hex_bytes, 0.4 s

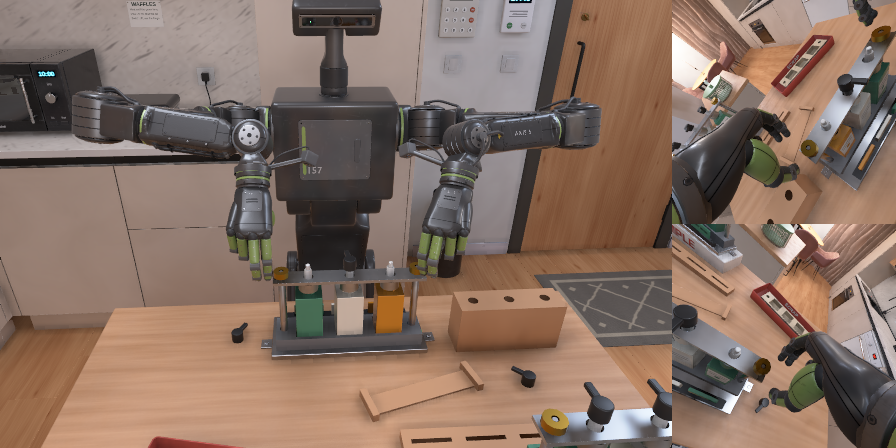R -129 477 740, -1 100 1, 5 1 -100, 44, tips 15 17 124, 24 76 125, 7 76 125, -10 40 64, -22 40 58. L 175 469 739, 0 100 0, 40 0 92, 44, tips 15 -17 124, 24 -76 126, 6 -76 125, -10 -40 64, -22 -40 58. Base. Camera 664, 0 47 88, 100 0 0

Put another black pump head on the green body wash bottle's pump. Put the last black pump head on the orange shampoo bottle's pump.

5CF780B918078144F989A8008008008008008008008008008008008007FF7FF818457775A027F880A6A789D80080080080080080080080080080080180E800800800800800800
